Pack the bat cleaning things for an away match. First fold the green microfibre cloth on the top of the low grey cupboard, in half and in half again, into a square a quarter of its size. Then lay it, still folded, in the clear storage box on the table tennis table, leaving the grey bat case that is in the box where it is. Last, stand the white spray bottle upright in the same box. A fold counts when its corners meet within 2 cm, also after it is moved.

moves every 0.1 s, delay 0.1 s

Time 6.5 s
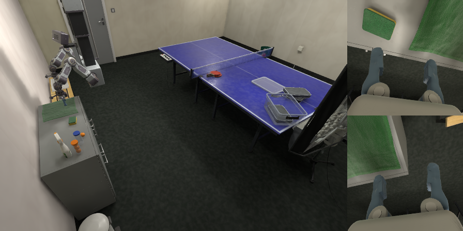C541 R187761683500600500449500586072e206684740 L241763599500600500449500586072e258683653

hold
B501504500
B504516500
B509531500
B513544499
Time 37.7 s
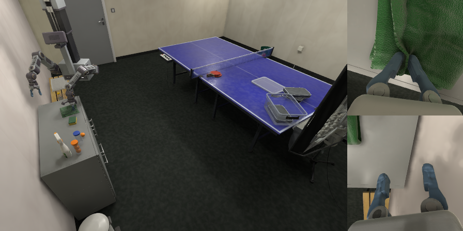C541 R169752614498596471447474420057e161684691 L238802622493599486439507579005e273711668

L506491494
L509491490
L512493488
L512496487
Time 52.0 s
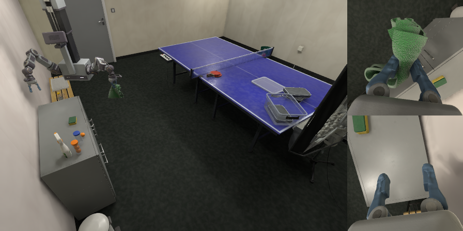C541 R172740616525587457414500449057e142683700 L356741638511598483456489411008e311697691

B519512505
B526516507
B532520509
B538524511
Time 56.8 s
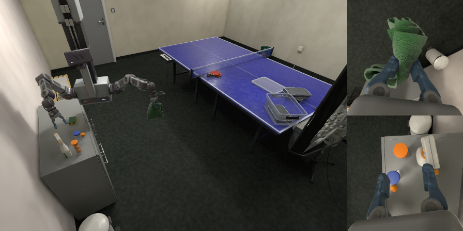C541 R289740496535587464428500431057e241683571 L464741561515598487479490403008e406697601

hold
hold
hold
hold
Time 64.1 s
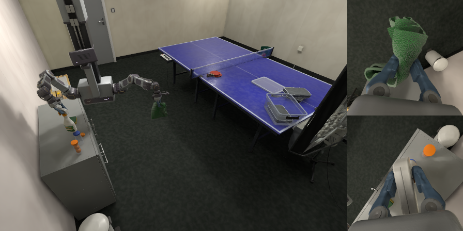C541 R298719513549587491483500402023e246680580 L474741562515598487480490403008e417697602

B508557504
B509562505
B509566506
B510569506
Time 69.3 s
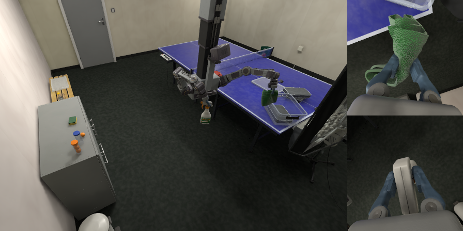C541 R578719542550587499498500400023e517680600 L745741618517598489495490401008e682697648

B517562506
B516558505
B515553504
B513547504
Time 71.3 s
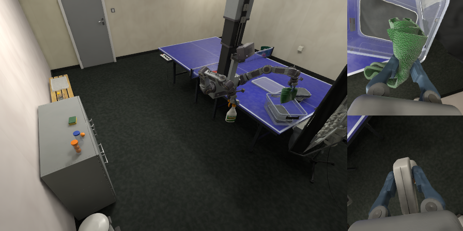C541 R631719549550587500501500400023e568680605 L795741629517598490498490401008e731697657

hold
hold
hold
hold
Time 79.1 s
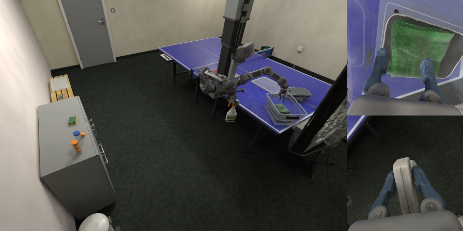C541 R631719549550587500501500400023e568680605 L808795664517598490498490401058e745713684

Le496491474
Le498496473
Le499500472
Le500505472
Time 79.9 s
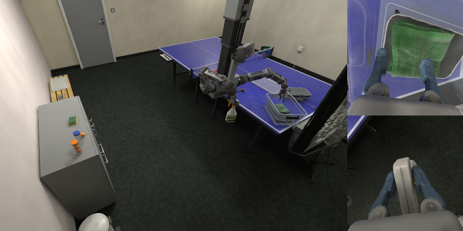C541 R631719549550587500500500400023e568681605 L808795664518598490498490401058e744712667

R487502485500515500500 L497459503499502500500
R484503480500520500500 L495450509500504499500
R481504477500524500500e494502500 L489455524500510496500
R479503476500525500500e494502498 L482467540500516494500
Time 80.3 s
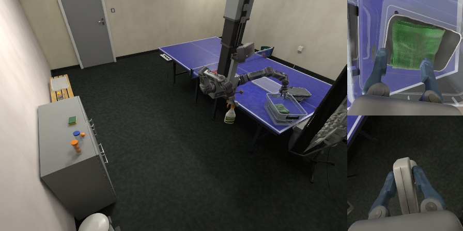C541 R627720544550587492485500401023e567680605 L807783665518598489496490401058e741708665

R478504475500526500500e494503498 L477481552500521492500
R477504475500527500500 L474490558500523492500
R477504475500527500500 L472496560500524491500e498493517
R477504475500527500500 L472498561500525491500e501497523
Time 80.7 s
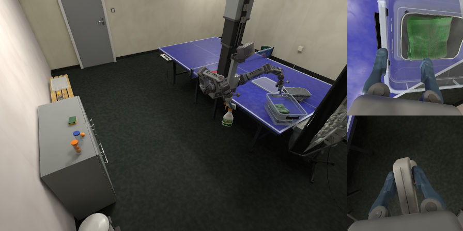C541 R620721536545586479458500409023e565681605 L800776680523596485474491404058e737700668

R477504475500527500500 L471499562500525490500e503501529
R478504475500526500500 L471500562500525490500
R478504475500526500500 L472500561500524491500
R477503474500527500500 L473500557500523491500
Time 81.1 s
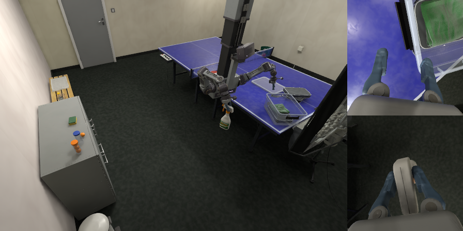C541 R613723529538586467435500424023e566681605 L792775699528593477449495414058e737699676

R477503475500527500500 L478501547500520493500
R477503475500527500500 L483501535500515495500
R477504475500527500500 L489501521500510497500
R477503475500527500500 L494501511
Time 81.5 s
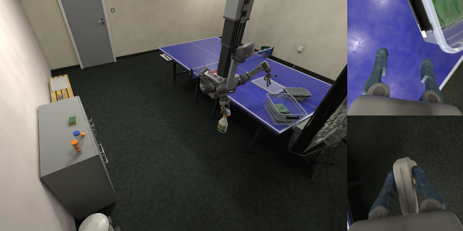C541 R606725521527587458416500446023e568681603 L785775714530591471432499427058e738702689

R477504475500526500500
R477503476500526500500
R478504476500526500500
R479503478499524500500
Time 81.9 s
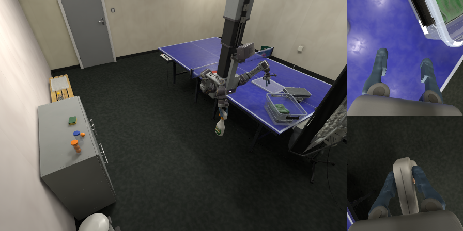C541 R599726513514587452404500472023e572682599 L784775716530591470430500429058e738702692

R483502482499520500500
R486501486499516500500
hold
hold
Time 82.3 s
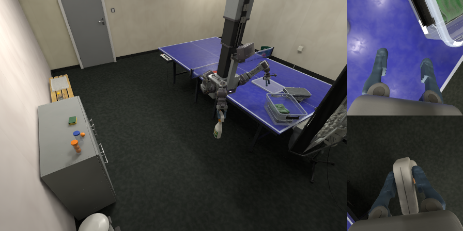C541 R594727507504586450400500493023e577684595 L784775716530591470430500429058e738702692

hold
hold
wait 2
B500500501
B500500510
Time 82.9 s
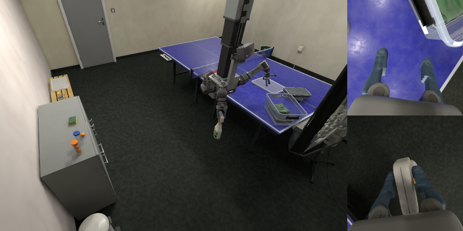C541 R593727507503586450400500495023e578685594 L784775716530591470430500429058e738702692

B500501526
R500499500 B500502544
B500503557
B499504563
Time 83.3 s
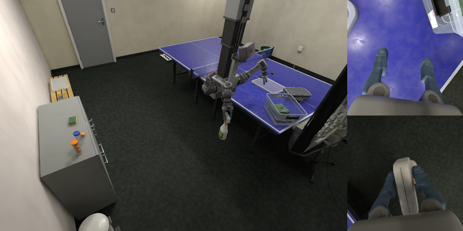C541 R608727504507586450401500486023e583685591 L779775730533591473437500423058e736702699

B499504562
B500503554
B500502541
B500501523
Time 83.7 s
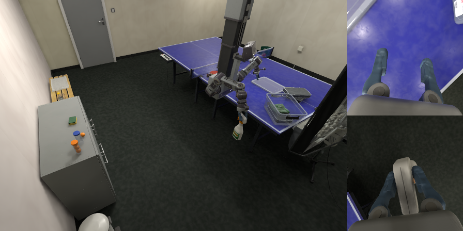C541 R637727504516586452405500469023e598685585 L767775756537591479451500413058e729702718

hold
hold
hold
hold
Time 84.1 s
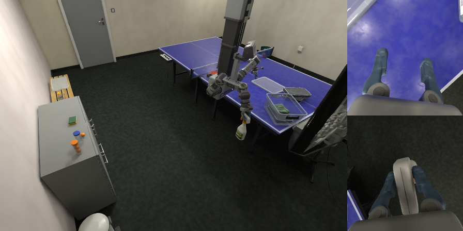C541 R641727504517586452406500467023e601685584 L765775759537591480453500412058e727702723

hold
R500499500
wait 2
B500500502
B500500507
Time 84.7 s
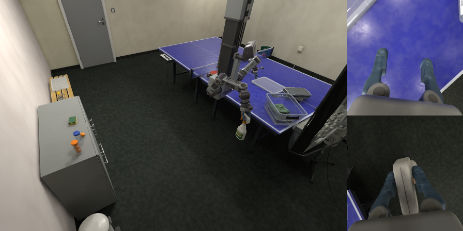C541 R641727504517586452406500467023e601685584 L765775759537591480453500412058e727702722

B500500516
B500500525
B500500533
B500500540
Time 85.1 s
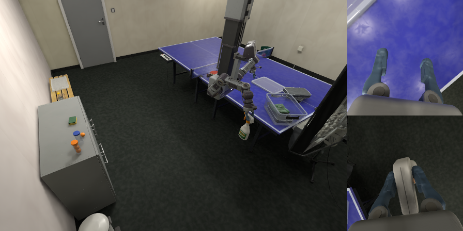C541 R650727505519586453408500462023e605685582 L759775766538591482458500409058e724702726

B500500548
B500500555
B500500562
B500500567
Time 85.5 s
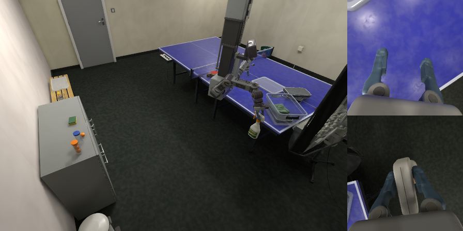C541 R673727509526586457414500449023e616685580 L743775784541591488472500404058e715702739

B500500572
B500500576
B500500579
B500500582
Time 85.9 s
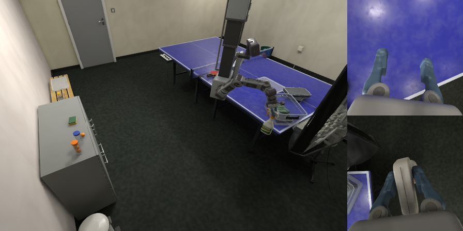C541 R706727522535586464427500431023e635685578 L715775805542591497493500400058e698702755

B500500584
B500500584
B500500584
B500500583
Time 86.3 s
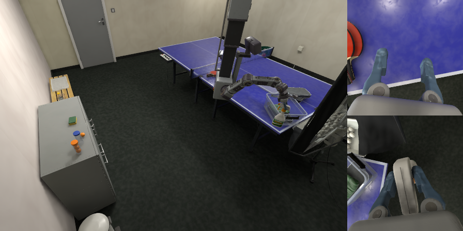C541 R739727545543586473446500416023e656685582 L678775821542591507518500402058e674702768

B500500581
B500500578
B500500575
B500500571
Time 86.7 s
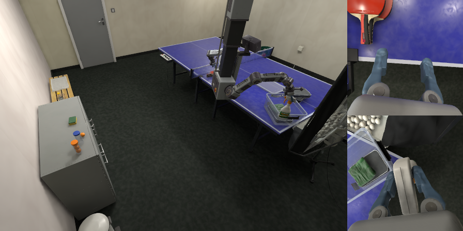C541 R765727574548586484468500405023e675685590 L639775828539591517541500409058e648702775

B500500566
B500500560
B500500553
B500500546
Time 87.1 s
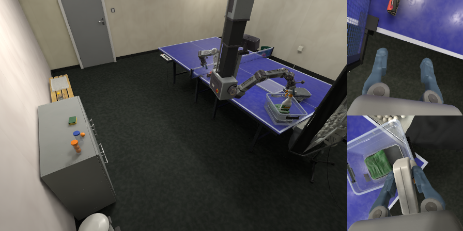C541 R779727601550586494487500401023e689685600 L608775826535591524557500418058e626702776

B500500538
B500500531
B500500523
B500500514
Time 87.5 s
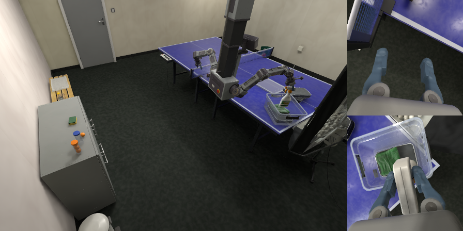C541 R785727618550586499497500400023e697685608 L591775823532591528566500425058e612702775

hold
hold
hold
hold
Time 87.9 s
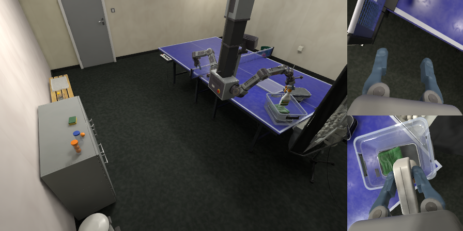C541 R786727620550586500499500400023e698685609 L588775822532591528567500426058e610702775

hold
R511499499
R524500499500499500500
R540505498
R550512498499498500500
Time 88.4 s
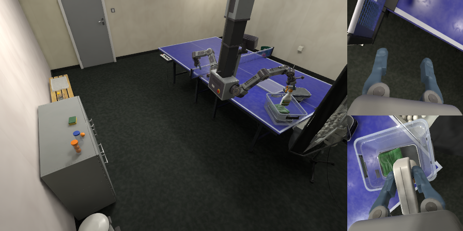C541 R790728620550587500499501400023e700686611 L588775822531591528567500426058e610702775

R545528499
R533543499
R519555499
R508561499
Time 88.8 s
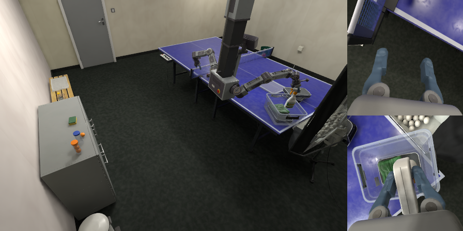C541 R803736619550586500501500400023e712698617 L588775822531591528567500426058e610702775

R502564499
R499563500
R498556500
R498545501
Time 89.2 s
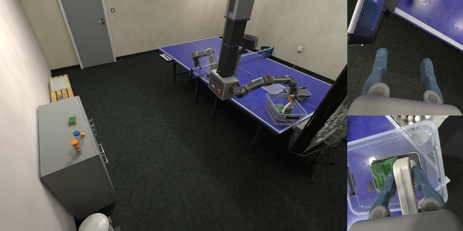C541 R805756619551586500501500400023e715702613 L588775822531591528567500426058e610702775

R499533501
R499523501
R499514500
hold
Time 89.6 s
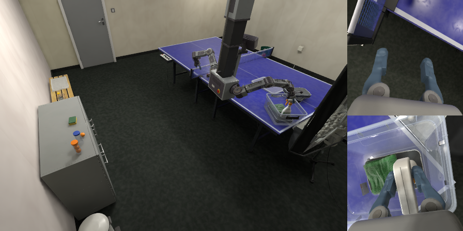C541 R805767619550586500501500400023e717706611 L588775822531591528567500426058e610702775

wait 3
R500501500
R500502500
hold
hold
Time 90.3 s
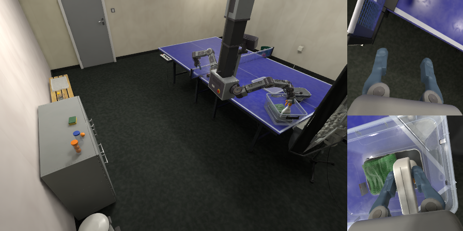C541 R804768619550587500501500400023e718706610 L588775822531591528567500426058e610702775

R500502500
hold
hold
R500503500500500500534
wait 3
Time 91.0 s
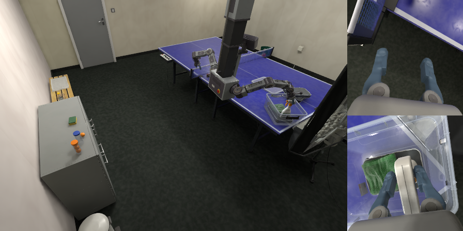C541 R804769619550587500501500400033e718707610 L588775822531591528567500426058e610702775

hold
hold
hold
hold
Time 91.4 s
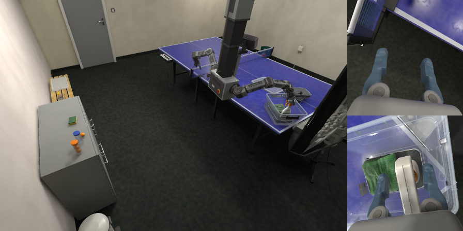C541 R804769619550587500501500400057e718707610 L588775822531591528567500426058e610702775

R499499500
R495492500
R490483500
R484472500
R480464499
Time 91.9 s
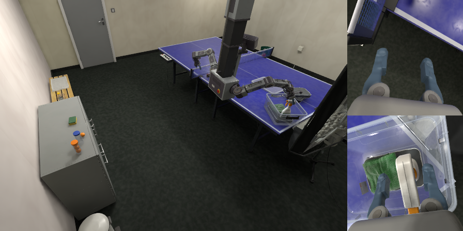C541 R803766619550587500501500400057e717705610 L588775822531591528567500426058e610702775

R476456499
R474450499
R473448500
R474450500
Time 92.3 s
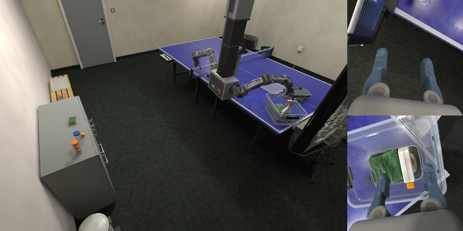C541 R796753619550586501501500400057e710696607 L588775822531591528567500426058e610702775

R478458500
R484468500
R490480500
hold
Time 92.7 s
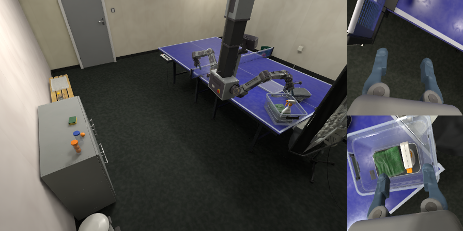C541 R789740619550587500501500400057e702688606 L588775822531591528567500426058e610702775

hold
hold
hold
hold
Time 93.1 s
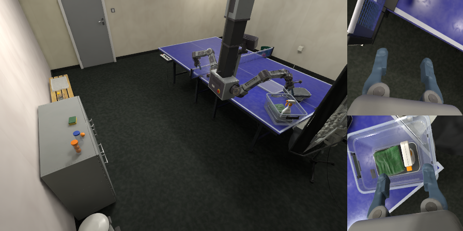C541 R788738619550587500501500400057e701687606 L588775822531591528567500426058e610702775

hold
hold
hold
hold
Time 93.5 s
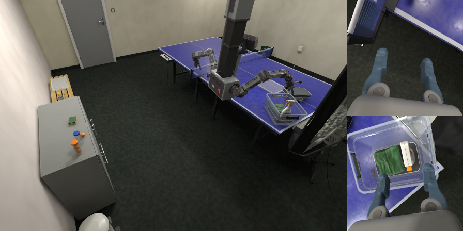C541 R788738619550587500501500400057e701687606 L588775822531591528567500426058e610702775

hold
hold
hold
hold
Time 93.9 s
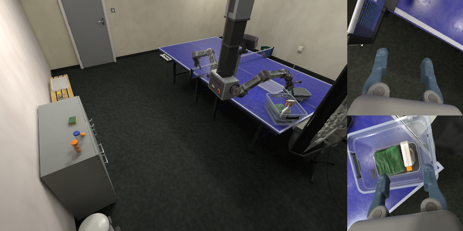C541 R788738619550587500501500400057e701687606 L588775822531591528567500426058e610702775

done
